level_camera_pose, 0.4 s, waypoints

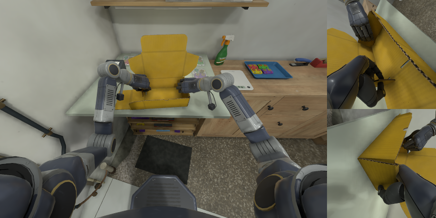R 138 468 497, 10 70 71, -99 12 2, 16, tips 17 51 117, 21 83 126, 4 81 125, -12 78 122, -28 79 109. L -112 472 486, -4 91 41, -99 1 -12, 0, tips 13 -35 106, 20 -49 108, 7 -46 60, -10 -43 56, -22 -41 51. Base. Camera 506, 0 80 60, 100 0 0
R535617374510570571401512502016t500500500i500500500m500500500r500500500l500500500 L472618371496591541401501488000t500500500i500500500m500500500r500500500l500500500 B500500500

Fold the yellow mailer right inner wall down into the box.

R533617375510569572401512503046t498465507i500498500m500501500r500504500l500506500 L472622372496592539401501487000t507479488i504516487m500501503
